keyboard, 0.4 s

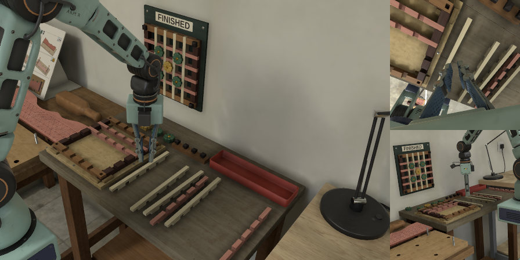R -107 648 853, -1 100 0, 100 1 5, 16. Base. Camera 725, 3 55 84, 100 -5 0

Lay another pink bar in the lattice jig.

> d41 s42 e15
